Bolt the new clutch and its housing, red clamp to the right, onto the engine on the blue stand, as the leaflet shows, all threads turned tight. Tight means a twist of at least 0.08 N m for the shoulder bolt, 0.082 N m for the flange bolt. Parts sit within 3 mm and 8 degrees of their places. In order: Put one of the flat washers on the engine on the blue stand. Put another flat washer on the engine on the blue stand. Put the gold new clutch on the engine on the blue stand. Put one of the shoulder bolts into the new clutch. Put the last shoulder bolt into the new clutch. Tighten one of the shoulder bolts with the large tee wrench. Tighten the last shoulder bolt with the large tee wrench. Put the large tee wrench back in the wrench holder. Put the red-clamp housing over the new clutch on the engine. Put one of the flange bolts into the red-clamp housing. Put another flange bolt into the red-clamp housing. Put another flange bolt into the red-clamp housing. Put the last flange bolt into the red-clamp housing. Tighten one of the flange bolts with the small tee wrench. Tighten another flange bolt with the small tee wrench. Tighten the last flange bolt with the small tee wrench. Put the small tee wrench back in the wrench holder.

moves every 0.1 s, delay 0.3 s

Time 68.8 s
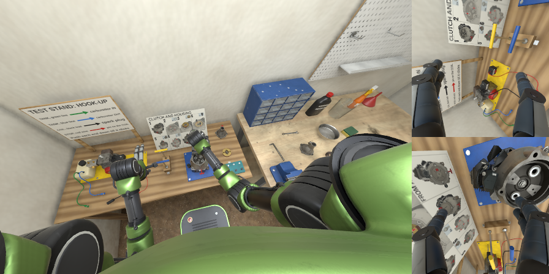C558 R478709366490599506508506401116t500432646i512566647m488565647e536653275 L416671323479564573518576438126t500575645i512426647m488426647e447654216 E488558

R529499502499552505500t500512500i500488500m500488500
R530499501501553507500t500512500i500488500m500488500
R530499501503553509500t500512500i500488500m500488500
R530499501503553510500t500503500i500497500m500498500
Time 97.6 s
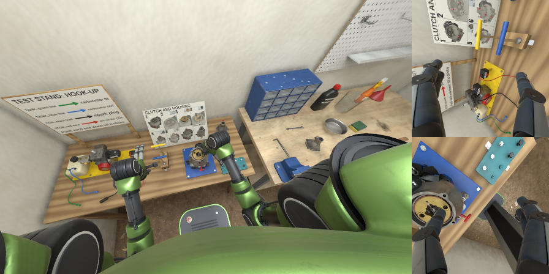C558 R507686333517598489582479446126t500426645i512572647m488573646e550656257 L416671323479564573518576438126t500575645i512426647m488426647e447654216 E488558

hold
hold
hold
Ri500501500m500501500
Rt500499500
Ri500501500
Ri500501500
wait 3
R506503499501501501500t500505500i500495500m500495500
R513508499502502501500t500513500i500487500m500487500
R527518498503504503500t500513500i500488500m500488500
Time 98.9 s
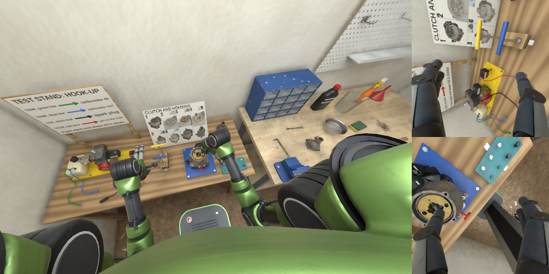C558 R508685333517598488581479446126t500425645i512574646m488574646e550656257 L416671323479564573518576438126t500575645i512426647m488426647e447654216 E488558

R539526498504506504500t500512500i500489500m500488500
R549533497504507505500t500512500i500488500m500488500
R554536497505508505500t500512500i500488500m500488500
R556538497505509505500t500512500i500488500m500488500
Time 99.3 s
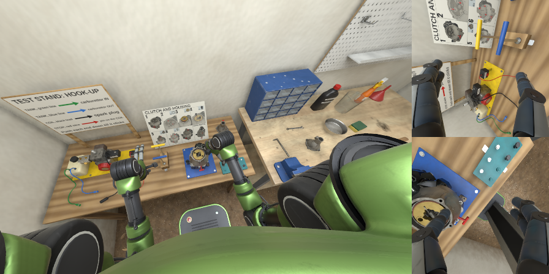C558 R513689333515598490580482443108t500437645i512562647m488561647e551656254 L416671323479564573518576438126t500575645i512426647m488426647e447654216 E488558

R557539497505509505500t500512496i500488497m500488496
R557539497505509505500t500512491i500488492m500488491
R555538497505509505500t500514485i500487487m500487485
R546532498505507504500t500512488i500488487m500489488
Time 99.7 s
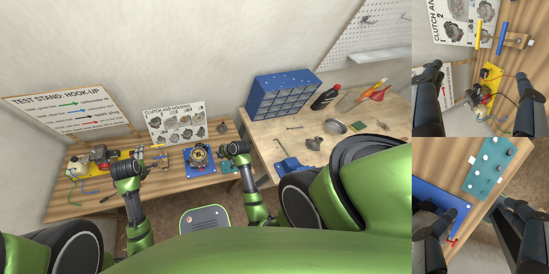C558 R531701332507600494575490435080t500451645i512548647m488547647e552654241 L416671323479564574518576438126t500575645i512426647m488426647e447654216 E488558

R535525498503506503500t500511492i500490491m500490492
R521515499502503501500t500510497i500490496m500490497
Rt500511499i500490499m500489499
Rt500504500i500497500m500497500
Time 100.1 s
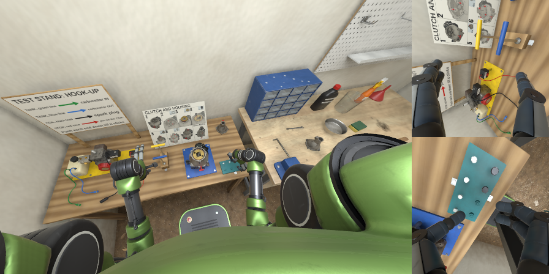C558 R548713332501600498569498428046t500468631i512531633m488531632e546653235 L416671323479564574518576438126t500575645i512426647m488426647e447654216 E488558

Rt500505498i500496499m500496499
Rt500503500i500497500m500497500
Rt500505500i500495500m500495500
Ri500495500
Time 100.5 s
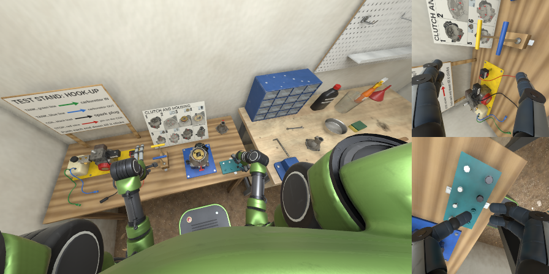C558 R552716332500600499568500426028t500477630i512523631m488522630e544653236 L416671323479564573518576438126t500575645i512426647m488426647e447654216 E488558

Rt500503499i500497499m500498499
Rt500501500i500498500m500499500
Rt500504498i500497499m500497499
Rt500500501i500499501m500499501
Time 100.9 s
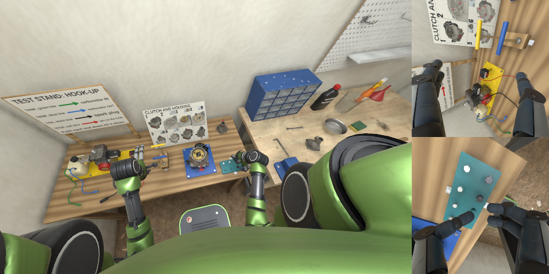C558 R552716332500600499568499426019t500482629i512518631m488518630e544653236 L416671323479564574518576438126t500575645i512426647m488426647e447654216 E488558

Rt500502500i500498500m500499500
Rt500498502i500500501m500500501
hold
Rt500499500
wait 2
R501503499
R501508499
R501516498
R501523498501499501500
R501524498
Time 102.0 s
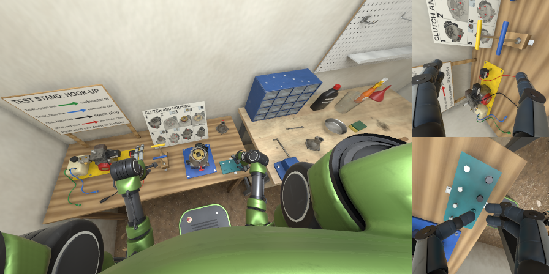C558 R552716332500600499568499426016t500483629i512516631m488516631e544653236 L416671323479564573518576438126t500575645i512426647m488426647e447654216 E488558

R502520498
R501514499
R501509499
R500505499
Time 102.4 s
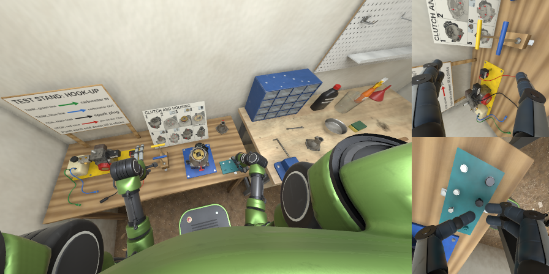C558 R552723332500600500568500427016t500483629i512516631m488516631e544653236 L416671323479564573518576438126t500575645i512426647m488426647e447654216 E488558

hold
hold
hold
Rt500505501i500494500m500495500
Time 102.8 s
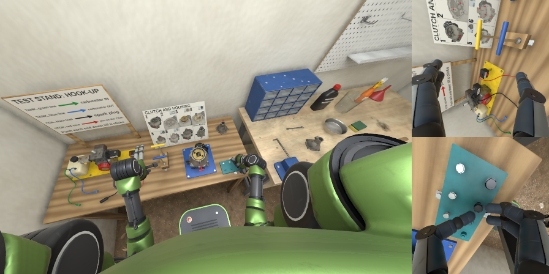C558 R552727331499600500568501427016t500483629i512516631m488516631e544653237 L416671323479564573518576438126t500575645i512426647m488426647e447654216 E488558

hold
Rt500505500m500495499
Rt500506500i500494500m500495500
Rt500505500i500494500m500495500
Rt500501500i500499499m500495500
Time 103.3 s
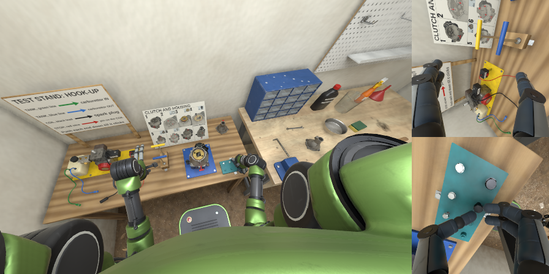C558 R552727331499600500568501427009t500486630i512512631m488513631e544653237 L416671323479564573518576438126t500575645i512426647m488426647e447654216 E488558

Rt500500499m500495500
Rt500504497i500496497m500500499
hold
hold
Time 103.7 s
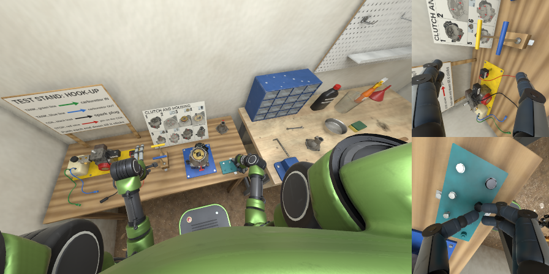C558 R552727332499600500568501427003t500489631i512510633m488508631e544653237 L416671323479564574518577438126t500575645i512426647m488426647e447654216 E488558

hold
hold
R500499500
R500497500
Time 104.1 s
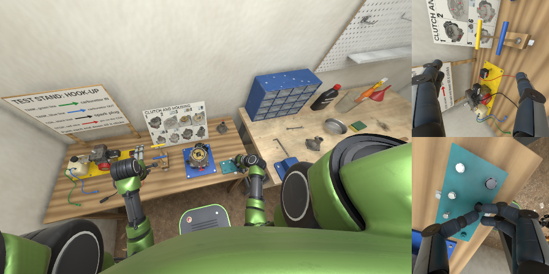C558 R552727331499600500568501427003t500489630i512511632m488507630e544653237 L416671323479564574518576438126t500575645i512426647m488426647e447654216 E488558

R500494500
R500490499
R500486499
R500482499
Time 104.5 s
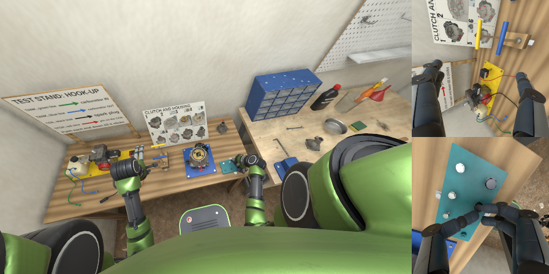C558 R552727332499600500568501427003t500489630i512511632m488507630e544653237 L416671323479564574518576438126t500575645i512426647m488426647e447654216 E488558

R500483499
R500486499
R500492499
hold
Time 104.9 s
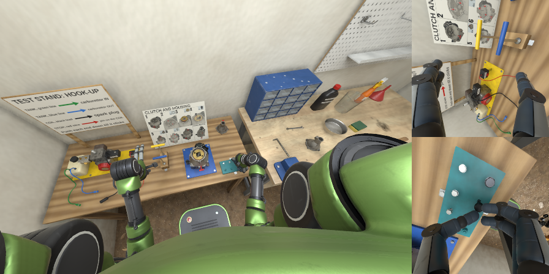C558 R552723332499600500568501427003t500489630i512511632m488507630e544653236 L416671323479564574518576438126t500575645i512426647m488426647e447654216 E488558

hold
hold
R495495501500498499500
R487491502500496499500
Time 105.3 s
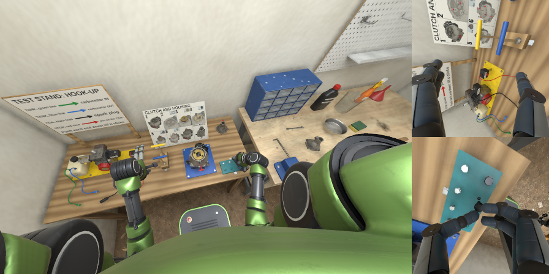C558 R552719331499600500568501427003t500489630i512511632m488507630e544653235 L416671323479564574518576438126t500575645i512426647m488426647e447654216 E488558

R473483505500491499500
R460476506500488499500
R450470508500484499500
R445466509501483499500
R443465510501482500500
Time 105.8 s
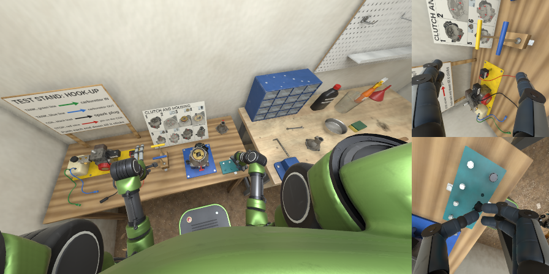C558 R548717332501600500571500430003t500489630i512511632m488507630e545653235 L416671323479564574518576438126t500575645i512426647m488426647e447654216 E488558

R443464510500482500500
R442465510500482500500
R442465510500483499500
R442466510500483499500
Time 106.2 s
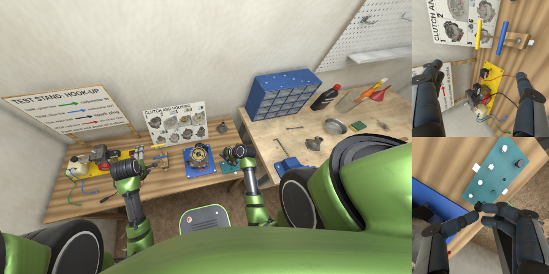C558 R531706336502600501583499445003t500489630i512511632m488507630e551654239 L416671323479564573518576438126t500575645i512426647m488426647e447654216 E488558

R442468510500482500500
R441476510500482500500
R440486510500482499500
R440498510499483499500
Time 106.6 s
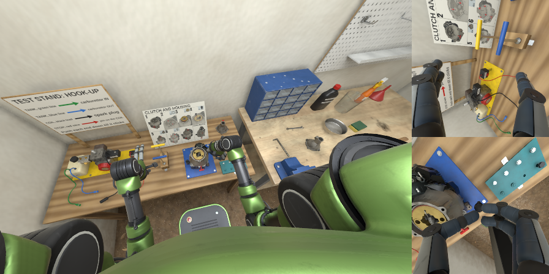C558 R511694339504600502593497463003t500489630i512511632m488507630e552656251 L416671323479564573518576438126t500575645i512426647m488426647e447654216 E488558

R443508509499484499500
R458513506500488500500
R476513504
R491509501500497501500
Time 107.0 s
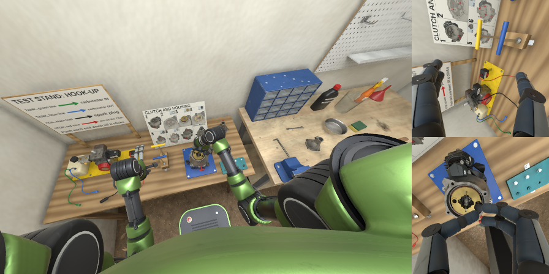C558 R491689343505600503598495483003t500489630i512511632m488507630e545656265 L416671323479564573518576438126t500575645i512426647m488426647e447654216 E488558

hold
hold
hold
hold
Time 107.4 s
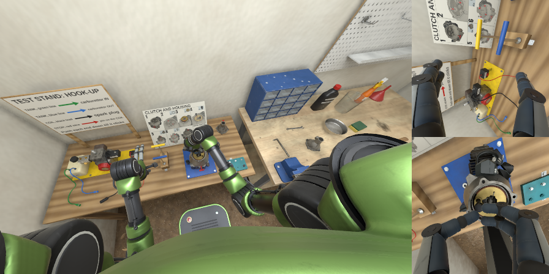C558 R480693345505600503600495494003t500489630i512511632m488507630e541655271 L416671323479564573518576438126t500575645i512426647m488426647e447654216 E488558

R500501500501500500500
R500503500501500499500
R500504499
R501504499
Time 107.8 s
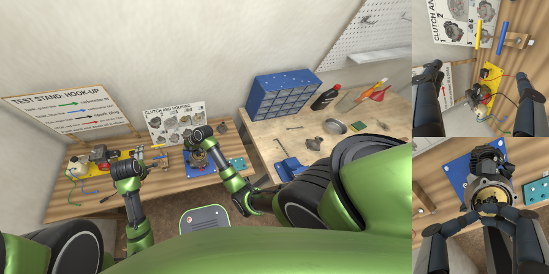C558 R480694345505600502600495494003t500489630i512511632m488507630e541655271 L416671323479564573518576438126t500575645i512426647m488426647e447654216 E488558

R501503499
R501503499
hold
R500502499
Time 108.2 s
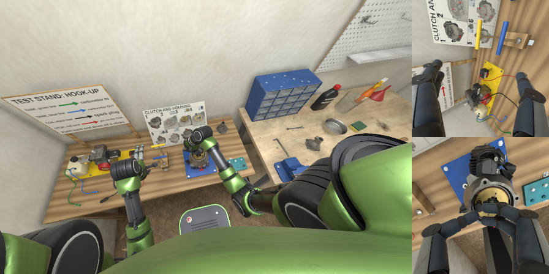C558 R480695345506600503600494494003t500489630i512511632m488507630e541655271 L416671323479564574518576438126t500575645i512426647m488426647e447654216 E488558

hold
hold
hold
R501500499501500498500
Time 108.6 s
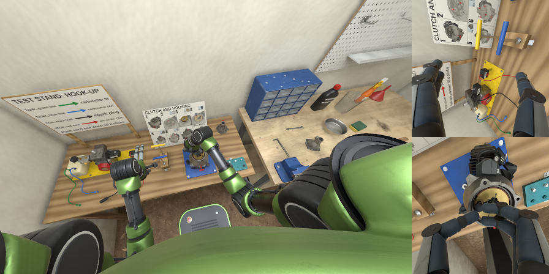C558 R480696345506600503600494494003t500489630i512511632m488507630e541655271 L416671323479564573518576438126t500575645i512426647m488426647e447654216 E488558

R500501499501500497500
R500502499
R500503499
R501503500
R501503500t500503499
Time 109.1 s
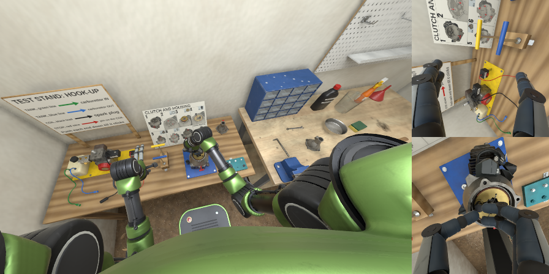C558 R480696345508600504600493494003t500489630i512511632m488507630e541655271 L416671323479564573518576438126t500575645i512426647m488426647e447654216 E488558

hold
R501503499
hold
hold
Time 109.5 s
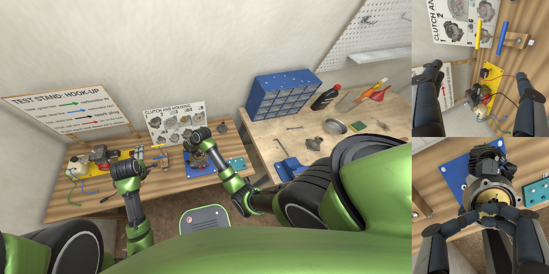C558 R480697345508600504599492494003t500490630i512511632m488507630e540655271 L416671323479564574518576438126t500575645i512426647m488426647e447654216 E488558

R500501499
R500499499
R501498499
R501497499
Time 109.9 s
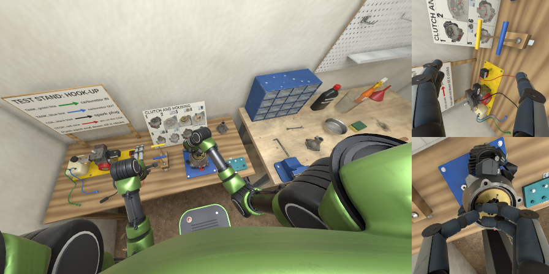C558 R480697345508600504600492494002t500490630i512511632m488507630e540655271 L416671323479564574518576438126t500575645i512426647m488426647e447654216 E488558

R501497499
hold
hold
hold
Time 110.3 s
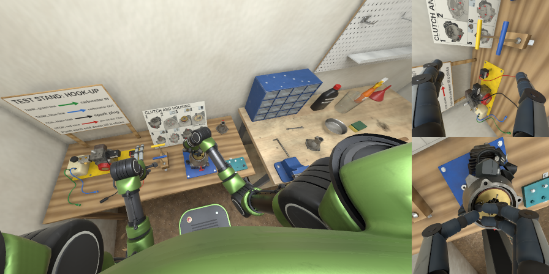C558 R480697345508600504599492494003t500490630i512511632m488507630e540655271 L416671323479564573518576438126t500575645i512426647m488426647e447654216 E488558

R500499499500500501500
R500499499501500503500
R500499499501500504500
R501499499501500504500
R501499499501500503500
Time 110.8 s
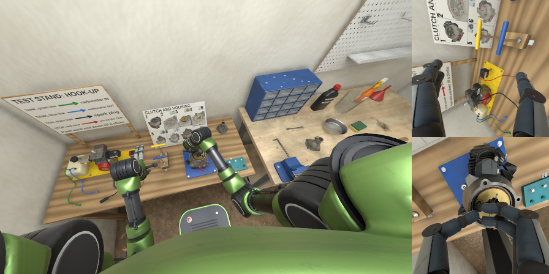C558 R480697345508600504600492494003t500490630i512511632m488507630e540655271 L416671323479564574518576438126t500575645i512426647m488426647e447654216 E488558

hold
hold
hold
R501500498502500502500
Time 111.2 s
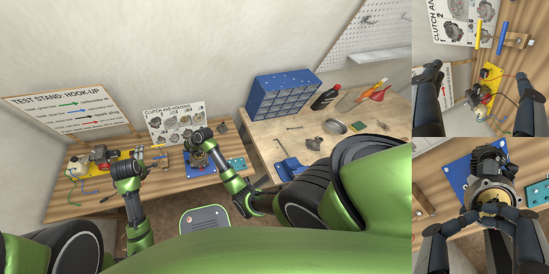C558 R480697345504600505600496494003t500490630i512511632m488507630e542655270 L416671323479564574518576438126t500575645i512426647m488426647e447654216 E488558

R501500498504500503500
R501501498504500503500
R501501498
R501502499
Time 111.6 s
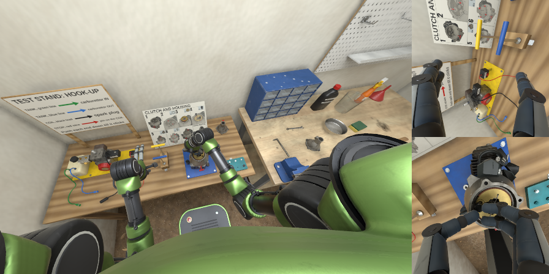C558 R480697345503600506600498494003t500490630i512511632m488507630e542655269 L416671323479564573518576438126t500575645i512426647m488426647e447654216 E488558

R500502499
R500503500
hold
hold
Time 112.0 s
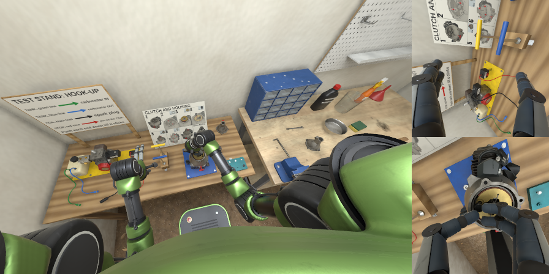C558 R480697345501600509600500494003t500490630i512511632m488507630e543655267 L416671323479564574518576438126t500575645i512426647m488426647e447654216 E488558

hold
R501500499
R501499499
R501498499
R501497499
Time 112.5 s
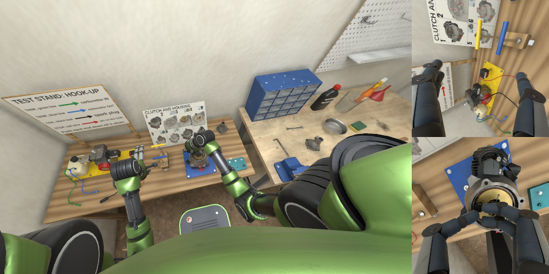C558 R480698345500600509600500494003t500490630i512511632m488507630e543655267 L416671323479564574518576438126t500575645i512426647m488426647e447654216 E488558

hold
R500497499
hold
hold
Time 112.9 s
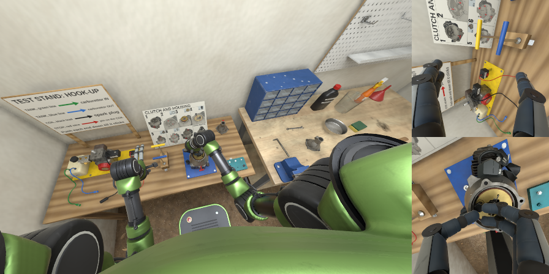C558 R480697345501600509600500494003t500490630i512511632m488507630e544655267 L416671323479564573518576438126t500575645i512426647m488426647e447654216 E488558

hold
hold
R501500499500500502500
R501499499500500503500
R501499499501499504500
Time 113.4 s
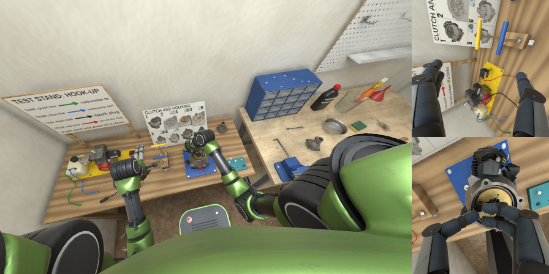C558 R480697345501600509600500494003t500490630i512511632m488507630e543655267 L416671323479564573518576438126t500575645i512426647m488426647e447654216 E488558

R500499499501499505500
hold
hold
hold
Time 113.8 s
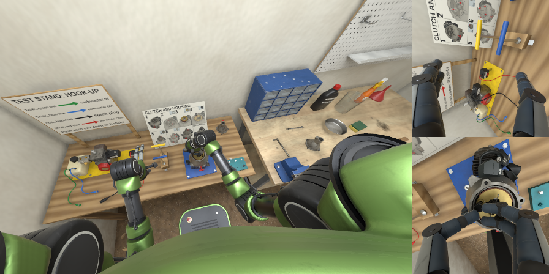C558 R480697345497599510600503495003t500490630i512511632m488507630e544655266 L416671323479564573518576438126t500575645i512426647m488426647e447654216 E488558

hold
hold
R501500499499500501500
R502500500498500501500
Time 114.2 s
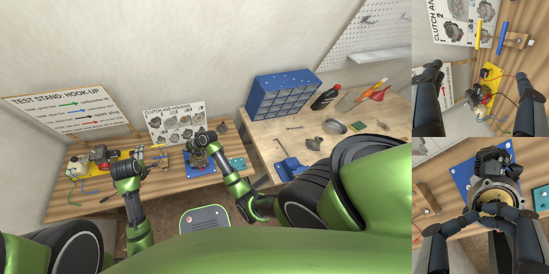C558 R479697345495599510600506495003t500490630i512511632m488507630e545655266 L416671323479564573518576438126t500575645i512426647m488426647e447654216 E488558

hold
R501501500
R501502499
R501503499
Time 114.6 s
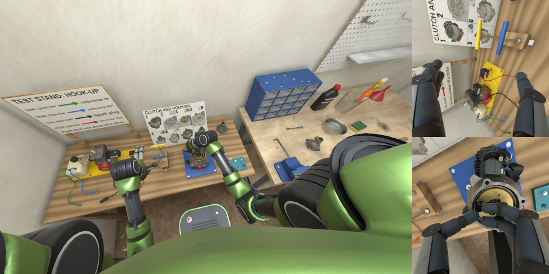C558 R480697345494599509600506495003t500490630i512511632m488507630e545655266 L416671323479564573518576438126t500575645i512426647m488426647e447654216 E488558

hold
R500502499
hold
hold
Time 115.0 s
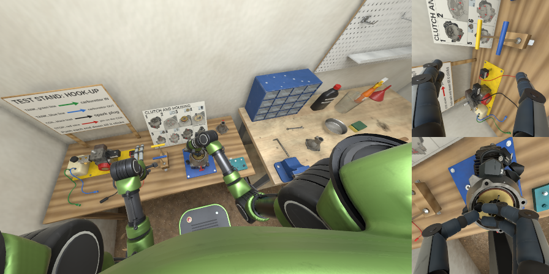C558 R480697345494599508600507495003t500490630i512511632m488507630e545655266 L416671323479564573518576438126t500575645i512426647m488426647e447654216 E488558

hold
R501500499
R501499499
R500497499
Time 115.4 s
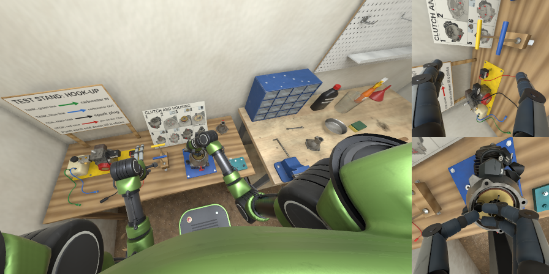C558 R480698345494599508600507495003t500490630i512511632m488507630e544655266 L416671323479564574518576438126t500575645i512426647m488426647e447654216 E488558

R500496499
hold
hold
hold
